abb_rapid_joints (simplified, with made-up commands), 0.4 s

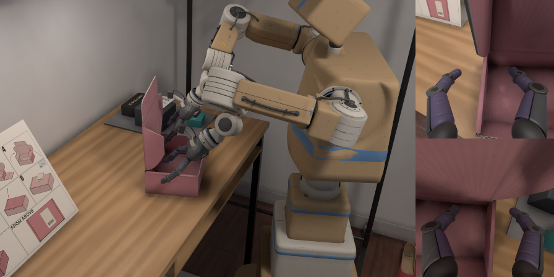R joints 108 1 -114 94 -70 -20 -90, 509 -92 98, 58 -5 -82, 3 -100 7, 95, tips 0 -56 146, 0 56 147. L joints 105 -2 -120 111 -83 -41 -55, 480 124 89, 75 8 -66, 10 -100 -1, 91, tips 0 54 146, 0 -53 147. Torso joints 448. Base. Camera 271 1345 897, 6 -87 -49, -100 -9 3
T_ROB_R: MoveAbsJ [108.3,1.0,-113.7,93.7,-69.9,-20.5,-90.2], v10, fine, tool0;
T_ROB_R: g_MoveTo 95.5;
T_ROB_R: Set_thumb [0.0,-56.4,146.1];
T_ROB_R: Set_index [0.0,55.7,146.6];
T_ROB_L: MoveAbsJ [105.2,-2.2,-119.8,110.8,-83.5,-40.9,-54.9], v10, fine, tool0;
T_ROB_L: g_MoveTo 90.6;
T_ROB_L: Set_thumb [0.0,54.0,146.3];
T_ROB_L: Set_index [0.0,-53.3,147.0];
Set_torso [448.2];
Set_base [0.0,0.0,0.0];

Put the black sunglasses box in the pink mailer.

T_ROB_R: MoveAbsJ [105.0,1.7,-111.4,92.4,-71.7,-22.9,-91.9], v40, fine, tool0;
T_ROB_R: g_MoveTo 95.2;
T_ROB_R: Set_thumb [0.0,-56.2,146.1];
T_ROB_R: Set_index [0.0,56.3,146.5];
T_ROB_L: MoveAbsJ [102.8,-1.7,-119.2,109.7,-84.3,-42.7,-55.8], v30, fine, tool0;
T_ROB_L: g_MoveTo 91.1;
T_ROB_L: Set_thumb [0.0,54.1,146.2];
T_ROB_L: Set_index [0.0,-53.6,147.0];
Set_torso [466.3];
Set_base [0.0,-0.1,0.0];
